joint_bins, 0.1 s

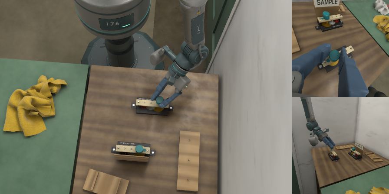R joints -32 52 115 -78 48 -18, 522 96 94, 39 -62 -68, -84 -54 1, 28. Torso joints 275. Base. Camera 925 -16 1315, -32 6 -94, 18 98 0

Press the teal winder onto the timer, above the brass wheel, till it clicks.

129 128 128 127 128 128 48 128 128 128 128
